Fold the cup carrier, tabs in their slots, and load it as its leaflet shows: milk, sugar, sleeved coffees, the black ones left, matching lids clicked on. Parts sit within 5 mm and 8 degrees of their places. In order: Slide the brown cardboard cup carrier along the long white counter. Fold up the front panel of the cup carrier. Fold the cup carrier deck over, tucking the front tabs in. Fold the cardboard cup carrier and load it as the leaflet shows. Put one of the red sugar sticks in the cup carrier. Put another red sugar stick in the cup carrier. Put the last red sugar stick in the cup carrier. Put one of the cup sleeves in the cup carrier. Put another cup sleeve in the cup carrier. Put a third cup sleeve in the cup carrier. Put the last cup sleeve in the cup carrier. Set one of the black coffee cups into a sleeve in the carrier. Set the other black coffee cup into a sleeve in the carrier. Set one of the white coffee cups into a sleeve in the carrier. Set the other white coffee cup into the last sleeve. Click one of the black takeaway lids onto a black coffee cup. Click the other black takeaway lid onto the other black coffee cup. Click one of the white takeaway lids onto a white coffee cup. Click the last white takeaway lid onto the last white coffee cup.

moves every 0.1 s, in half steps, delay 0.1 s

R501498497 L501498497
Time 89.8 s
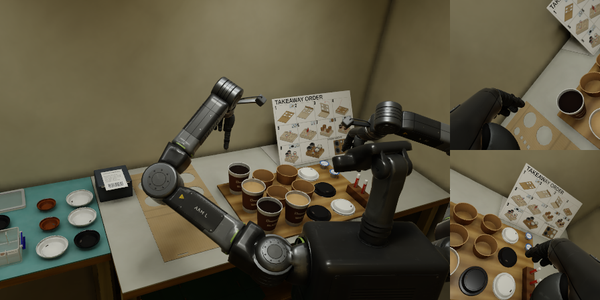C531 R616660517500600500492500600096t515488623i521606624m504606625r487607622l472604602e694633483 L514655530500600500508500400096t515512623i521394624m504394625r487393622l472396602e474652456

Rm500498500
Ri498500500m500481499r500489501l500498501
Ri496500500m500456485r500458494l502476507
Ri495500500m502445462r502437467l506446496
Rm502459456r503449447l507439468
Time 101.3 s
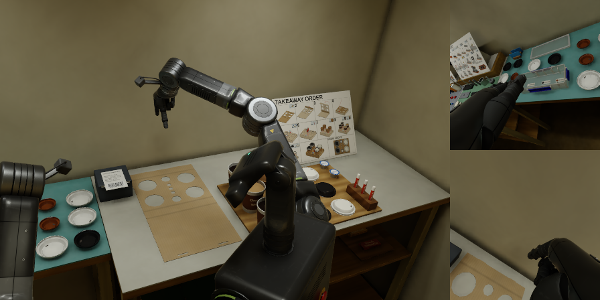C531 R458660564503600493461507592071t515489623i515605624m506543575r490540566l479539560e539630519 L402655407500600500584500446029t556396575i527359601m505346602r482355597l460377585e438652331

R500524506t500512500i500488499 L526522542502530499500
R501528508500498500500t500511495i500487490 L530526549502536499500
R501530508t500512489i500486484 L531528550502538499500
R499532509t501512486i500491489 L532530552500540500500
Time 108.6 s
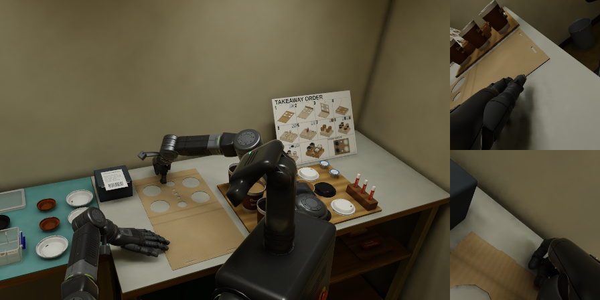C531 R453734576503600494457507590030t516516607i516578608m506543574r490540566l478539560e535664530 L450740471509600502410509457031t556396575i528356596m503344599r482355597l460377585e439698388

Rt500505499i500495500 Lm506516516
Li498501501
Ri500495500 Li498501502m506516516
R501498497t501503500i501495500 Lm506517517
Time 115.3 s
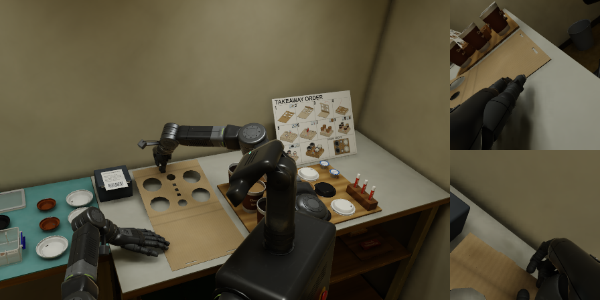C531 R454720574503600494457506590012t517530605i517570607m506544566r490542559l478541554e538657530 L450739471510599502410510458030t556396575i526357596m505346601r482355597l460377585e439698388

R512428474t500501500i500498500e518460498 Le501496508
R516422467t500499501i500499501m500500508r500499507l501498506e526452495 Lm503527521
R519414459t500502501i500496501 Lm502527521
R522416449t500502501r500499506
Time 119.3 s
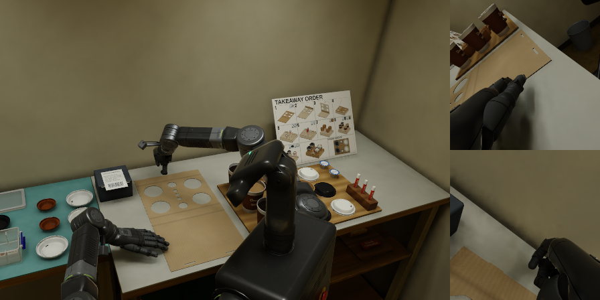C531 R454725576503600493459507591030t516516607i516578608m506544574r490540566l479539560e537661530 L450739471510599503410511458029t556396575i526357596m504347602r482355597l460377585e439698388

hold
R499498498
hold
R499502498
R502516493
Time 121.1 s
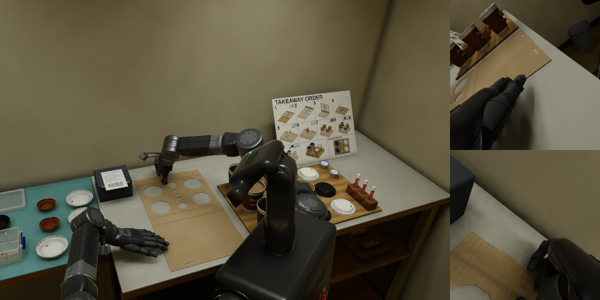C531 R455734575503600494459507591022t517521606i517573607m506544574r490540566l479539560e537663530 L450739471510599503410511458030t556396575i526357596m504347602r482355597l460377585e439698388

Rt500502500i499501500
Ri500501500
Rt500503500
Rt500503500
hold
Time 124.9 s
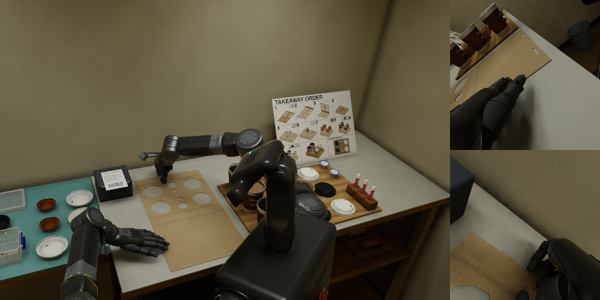C531 R455734575503600494459507591015t517528605i517572607m506544566r490541559l479541554e537663530 L450739471510599503410511458029t556396575i526357596m504347602r482355597l460377585e439698388

hold
hold
hold
Lm501523520
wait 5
Lm500523519
hold
Lm500524519
R501496497
R501492497
R501488496
R501482496 Lm500524520
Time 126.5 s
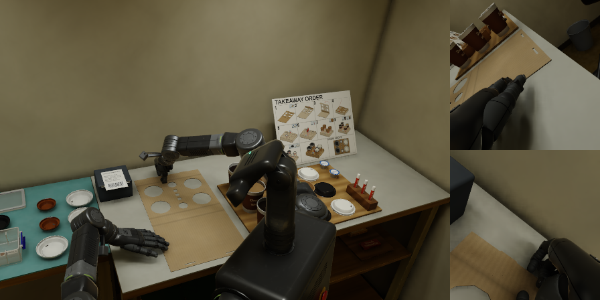C531 R455734575503600494459507591015t517528605i517572607m506544566r490541559l479541554e537663530 L450739471510599503410511458030t556396575i526357596m504347602r482355597l460377585e439698388

R501476496
R501468496
R502462493 Lm500523520
R503456490
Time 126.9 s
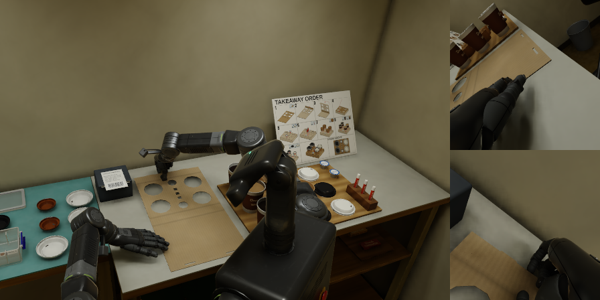C531 R455730575503600494459507591015t517528605i517572607m506544566r490541559l479541554e538661531 L450739471510599503410511458030t556396575i526357596m504347602r482355597l460377585e439698388

R502450489
R505444485 Lm500524520
R507436483e514464497
R509430478
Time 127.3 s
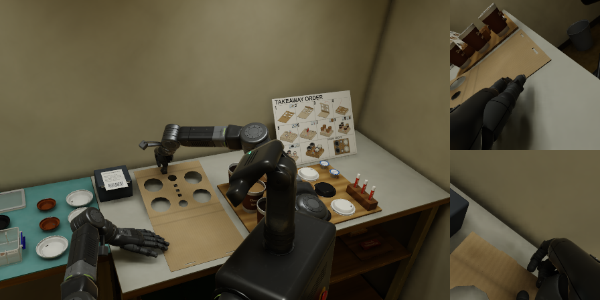C531 R456721573503600494459507591015t517528605i516573607m506544566r490541559l479541554e540657531 L450739471510599503410511458030t556396575i526357596m504346602r482355597l460377585e439698388

R511426471
R514420463
R520416455
R523416445
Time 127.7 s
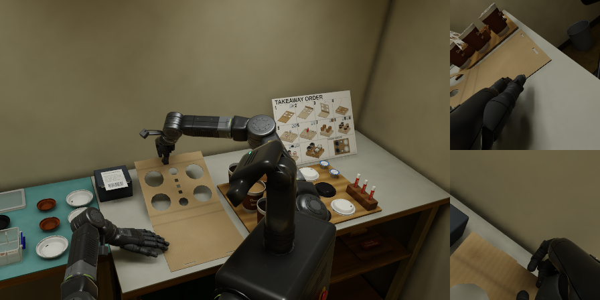C531 R458706569502600494459506591016t517528605i516574607m506544566r490541559l479541554e544649530 L450739471510599503410511458030t556396575i526357596m504346602r482355597l460377585e439698388

R524420438e529454492
R527426433
R528434430499500498500 Lm500524519
R529444432
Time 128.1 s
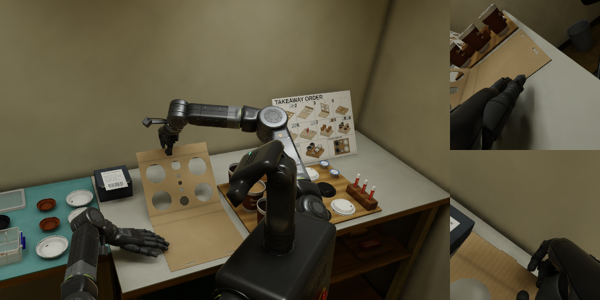C531 R463690558502600494459506591016t517528605i517574607m506544566r490541559l479541554e551641529 L450739471511599503410511458030t556396575i526357596m504347602r482355597l460377585e438698388

R524454442
R509462473t500496502i500500502m500500502r500500501l501499501
R497468503t499489505i499506505m500500505r500500502l500500502
R493480515t498485506i498511506m500500507r501498504l501498504
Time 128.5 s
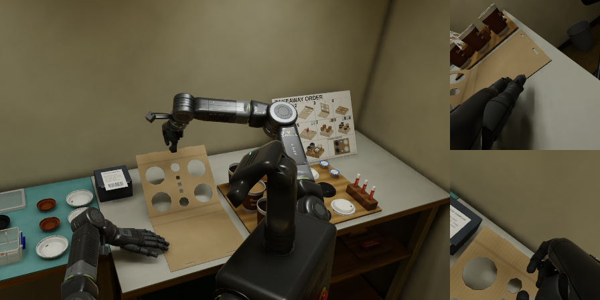C531 R467680548502600494459506591015t517527606i517570607m506544566r490541560l479541554e556636528 L450739471510599503410511458029t556396575i526357596m504347602r482355597l460377585e439698388

Rt498487505i499510505m500500506
Rr500499503l500499503
Rt499497501l500500502
Rr500500502
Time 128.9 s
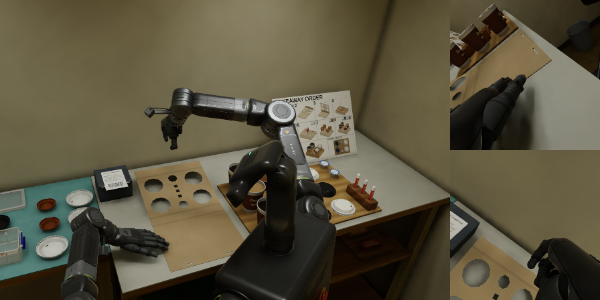C531 R466678550503600494459507591036t515512612i515582614m506543574r491539564l479539558e554636528 L450739471510599503410511459029t556396575i526357596m505347602r482355597l460377585e439698388

Rr500501502 Lm500524520
R498500501
R491516516497500499500
R483536536495500498500 Lm500523520
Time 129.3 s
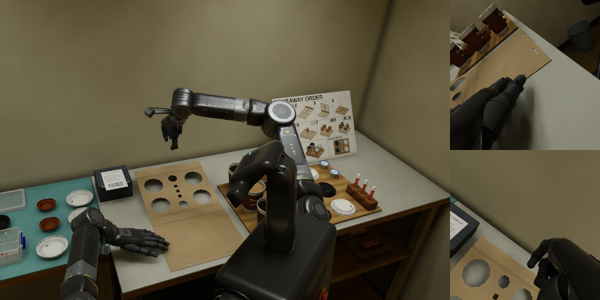C531 R466678550503600494459507591037t515511613i516582614m506543574r490540566l479539559e554636528 L450739471510599503410511459030t556396575i526357596m504347602r482355597l460377585e439698388

R475556556495500498500e465526504
R471566566493500498500e456532503
R470574570492500496500
R470578570492500496500 Lm500523520
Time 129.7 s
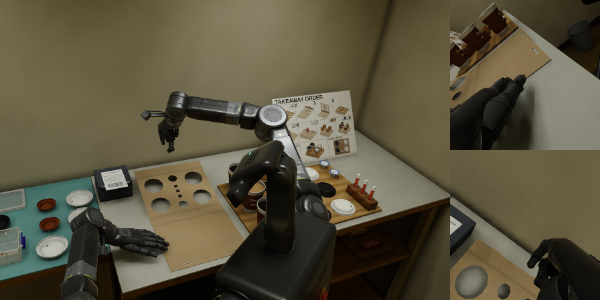C531 R462688560505599490459511591037t515511612i516582614m506543574r490540566l479539559e548641528 L450739471510599503410510458030t556396575i526357596m505346602r482355597l460377585e439698388

R473582565492500496500
R475590556492502496500 Lm500523519
R483598536493502498500
R492602518493500498500
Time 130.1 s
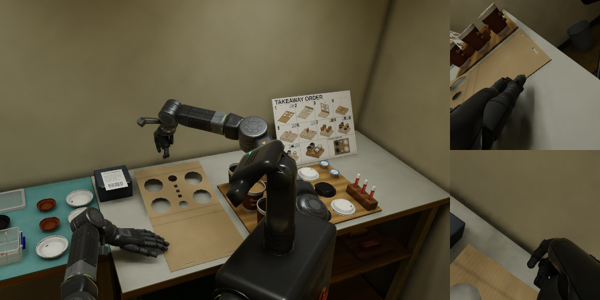C531 R456705573508598483460519590037t515511612i516582614m506543574r490540566l479539559e535653527 L450739471510599503410510458030t556396575i526357596m505346602r482355597l460377585e439698388

R498594505493500498500e477548496 Lm499524519
R499580498495500498500
R501558496497500499500
R502540495497500499500
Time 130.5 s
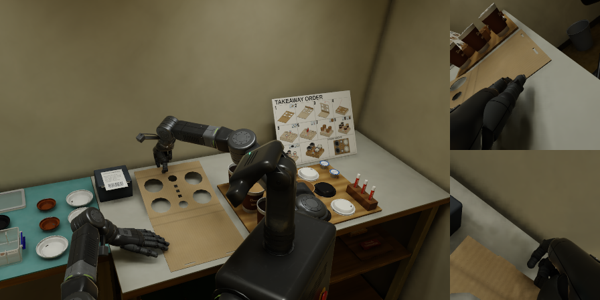C531 R455725575510597478460524589037t515511612i516582614m506543574r490540566l479539559e529663527 L450739471510599503410511459030t556396575i526357596m504347602r482355597l460377585e438698388

R508522487 Lm500524520
R512508474
R516498469t501500500
R514496469 Lm500524520
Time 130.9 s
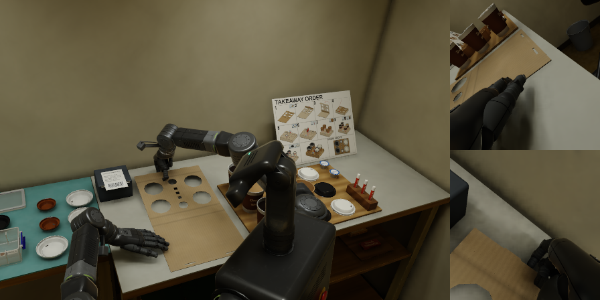C531 R456731573510597477461526588037t515511612i516582614m506543574r490540566l479539559e532665528 L450739471510599503410511459030t556396575i526357596m504347602r482355597l460377585e438698388

R507498478508500504500
R502500489513500506500
R501500496517500507500
R501500497518500508500i499499499
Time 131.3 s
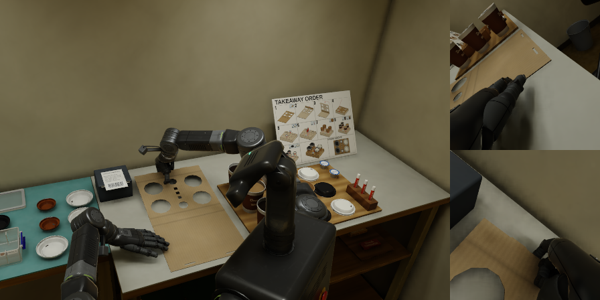C531 R458731569508598482460520589037t515511612i515583614m506544574r490540566l479539559e538662531 L450739471510599503410510459030t556396575i526357596m504347602r482355597l460377585e438698388

R501502497523500511500t499500500
R502506495527500511500
R504506492530500513500i500498499e524500508
R507504489533500514500
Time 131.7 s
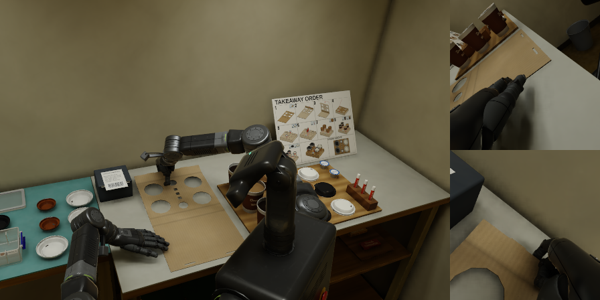C531 R458731569502600496459504591037t515512612i515583614m506544574r490540566l479539559e542660532 L450739471510599503410510458030t556396575i526357596m504347602r482355597l460377585e438698388

R508500487533500516500e527514511
R510496481533500516500e527518511
R511496477528500513500t499496502e522516509
R511496473522500509500t499494503
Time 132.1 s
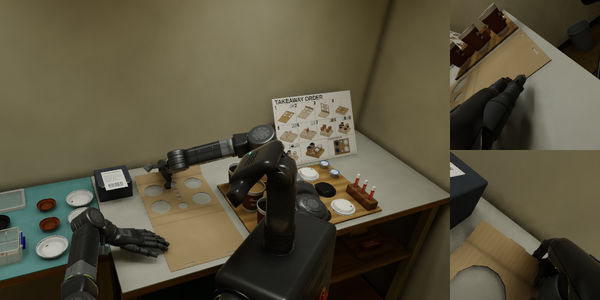C531 R459731568492598517460482590032t515516611i515583613m506544574r490540566l479539559e547661534 L450739471510599503410511459030t556396575i526357596m505346601r482355597l460377585e439698388

R512500468510500503500t500491503
R513500466499500498500t500490503i500495499 Lm499523520
R513502466487500494500t500489502i501493499 Lm497523520
R512506468480500490500t500490501
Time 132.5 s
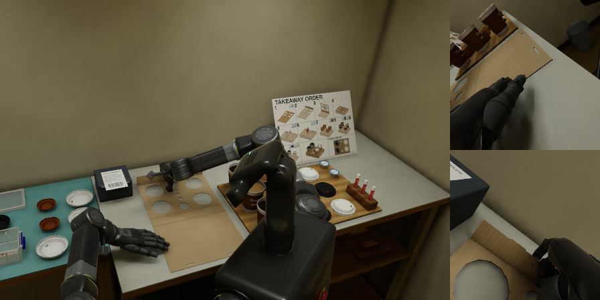C531 R461730563489596524461474588035t514515612i514587614m506544574r490540566l479539559e550662535 L450739471510599503409511459030t556396575i526357596m506347602r482355597l460377585e438698388

R509508473477498489500i502490499
R507508478477498489500t501495500 Lm496523520
R505508483477500489500t501498500i502489499
R502508487480500490500t501503499i502488498 Lm496523520
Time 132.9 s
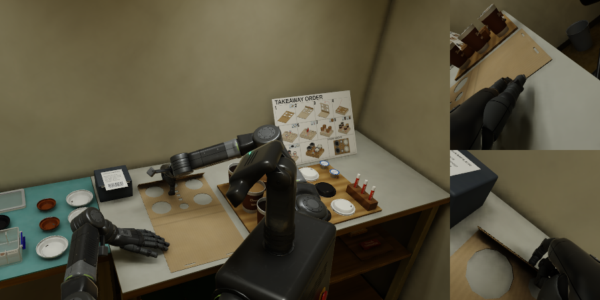C531 R463731559495599510460489591045t514506613i514587614m506544574r490540566l479539559e551661535 L450739471510599503409511459030t556396575i526357596m506346602r482355597l460377585e439698388

R502510489485498493500t500505499i502487498 Lm496522519
R501510491489498493500t500505499i502487498 Lm496522519
Ri501491500
Ri500496501 Lm496522519
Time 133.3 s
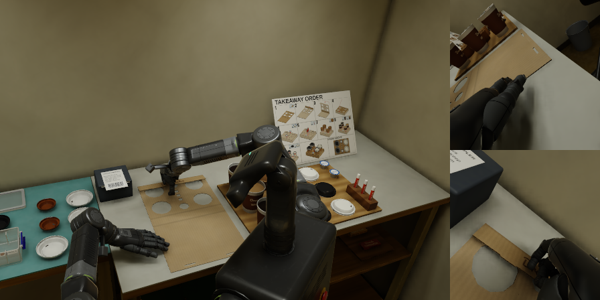C531 R463732557500600499459501591036t515510613i516578611m506544574r490540566l479539559e550661535 L450739470510599503409511459030t556396575i526357596m505346602r482355597l460377585e439698388

R501502497497500499500i500499501
Ri500501501
Ri500502502
R502502499500500500500i499503502
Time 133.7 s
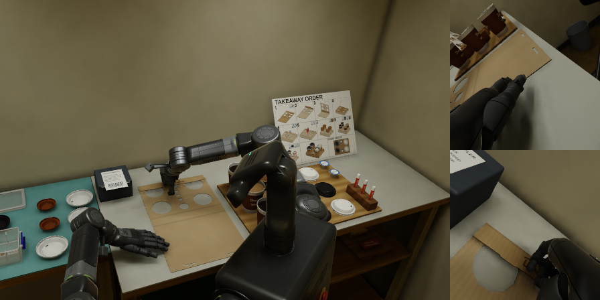C531 R463732557500600498459502591034t515511612i516576612m506544574r490540566l479539559e550661535 L450739470510599503409511459030t556396575i526357596m505346602r482355597l460377585e439698388

R499488504510500503500i499504502e504488499
R496472512515500505500i499505502
R489456523507500502500i499506501 Lm496522518
R486450533492500496500
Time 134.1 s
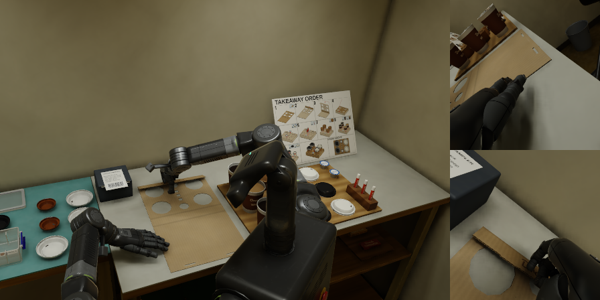C531 R463729558498600504459496591035t515511612i515579614m506544574r490540566l479539559e550659534 L450739470510599503409511459030t556396575i526357596m505346602r482355597l460377585e439698388

R484446538480500490500 Lm496523518
R484448538472500487500i500500499 Lm496523519
R486458531469500486500
R489472523470500487500 Lm496524519
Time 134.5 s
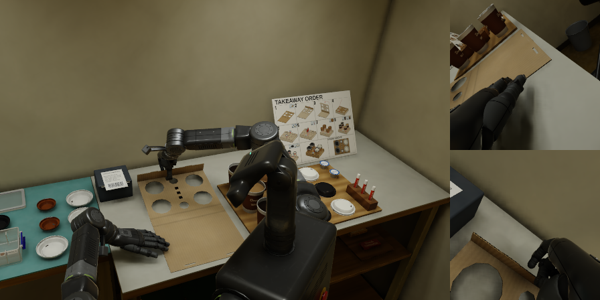C531 R460719565504600492460509591037t515511612i515583614m506544574r490540566l479539559e546657533 L450739471510599503409510459030t556396575i526357596m505347601r482355597l460377585e439698389

R495486510480500492500
R499494503 Lm496524520
hold
hold
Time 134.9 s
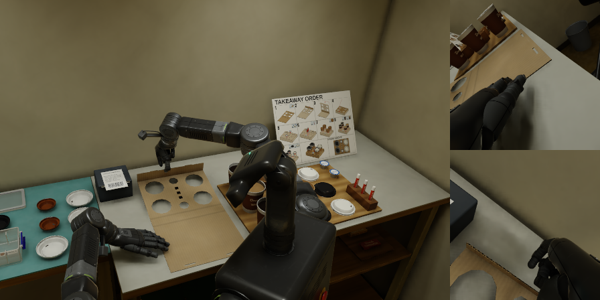C531 R458716567510597477461525589037t515511612i515582613m506544574r490540566l479539559e539658530 L450739471510599503409511460030t556396575i526357596m504347601r482355597l460377585e439698389

hold
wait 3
Rt500500501i500501502m500500501
Rt501496506i501506507m499501512r500499505l500500501
Rt503488510i503515511m498514535r499501525l501498514 Lm496524521
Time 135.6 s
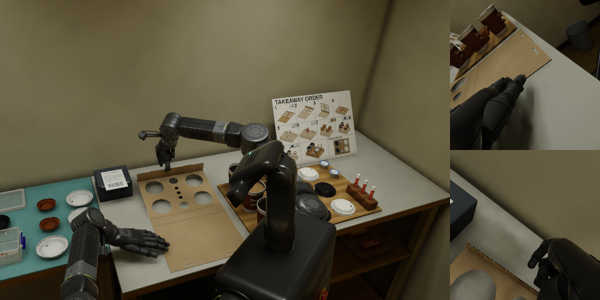C531 R459716567510597478461524589037t515511613i515583614m506543575r490540566l479539559e539658530 L450739470510599503409510459030t556396575i526357596m504347601r482355597l460377585e439698388

Rt500481509i504519508m498537546r496527550l499509538
Rt498482505i506515504m499557537r496558549l494542547
Rt499489501m500543516r498558529l491562529 Lm496523520
Rt499495500i502502500m500525502r501541505l494551506 Lm496525520
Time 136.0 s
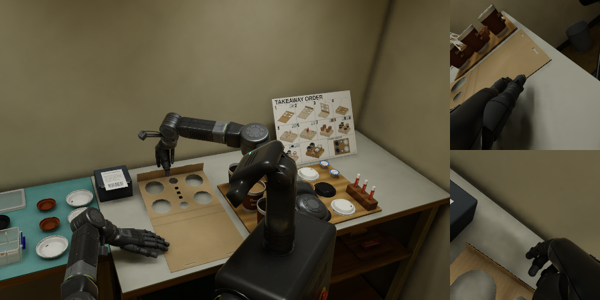C531 R458716567510597478461524589091t515491623i520605624m504588626r486578622l475562607e539658530 L450739470510599503409511459030t556396575i526357596m504346602r482355597l460377585e439698388

Ri500501500m500512499r501518498l499524494
R502498499l500511495
Rl500506497 Lm496523519
Rt500505501i500490501m500492500r500495500l500486505 Lm496524519
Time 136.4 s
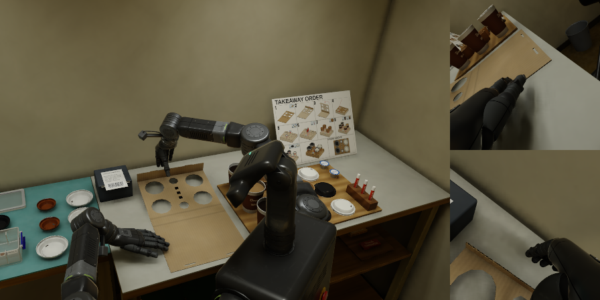C531 R459716567510597478461524589096t515488623i521606624m504606625r487606622l472602603e539658531 L450739471511599503409511459030t556396575i526357596m504347602r482355597l460377585e439698388

Rt500511501i500488501m500488500r500489500l501492504
Rt500515501i500489500m500488500r500489500l501494503
Rt500513500i500489500m500488500r500489500l501497501
Rt500512500i500494500m500488500r500489500l500492502
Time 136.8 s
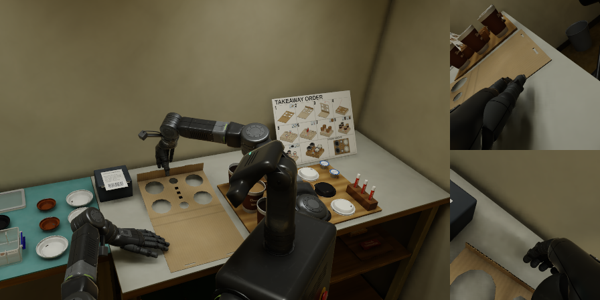C531 R459716568510597478461524589078t515501624i521593625m504594625r487595622l472594607e539658531 L450739471510599503409511459030t556396575i526357596m504347602r482355597l460377585e439698388

Rt501511501i500492501m500496500r500491500
Rt500503500i500498500m500499500r500500499 Lm496523519
Rt500504500i500497500m500498500r500498500l500499500
Rt501518497i500491499m500493499r500498500
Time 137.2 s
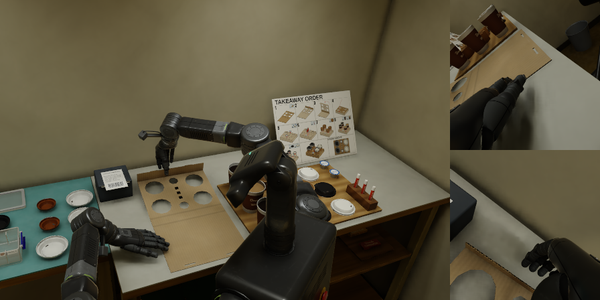C531 R459716568510597478461524589060t515511625i521585626m504587625r487587622l472586609e539658531 L450739471510599503409511459030t556396575i526357596m504347602r482355597l460377585e439698388

Rt500499500i500498500m500498500r500498500
R502510499495500498500t500495500r500498500
R506532498485502493500m500502501
R508548497482502492500
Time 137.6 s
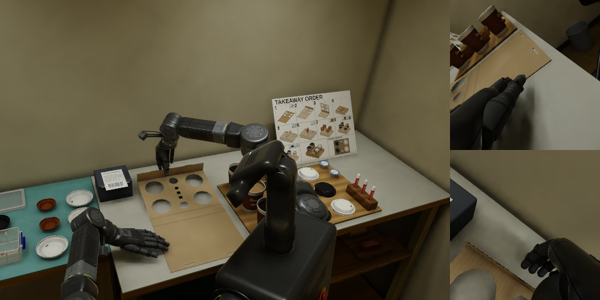C531 R459717567511596476461527588055t515513624i521582625m504583625r488585622l472586609e539658530 L450739470510599503409511459030t556396575i526357596m504347602r482355597l460377585e439698388

R505550492
R506536487497500499500e505506502
R510518481e513494506
R508490482e515488505
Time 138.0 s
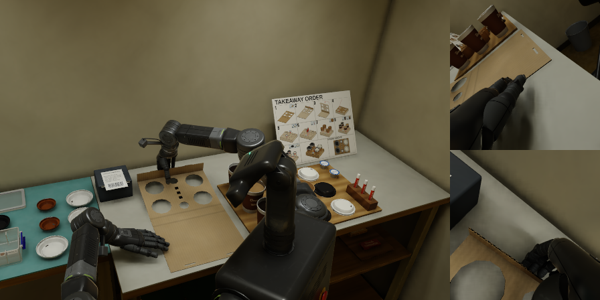C531 R460726566514594469463534586058t515510624i521583625m504584626r488584622l472586609e536663530 L450739471511599503409511460030t556396575i526357596m504347602r482355597l460377585e439698388

R507462485
R503444486
R505436485
R506434476
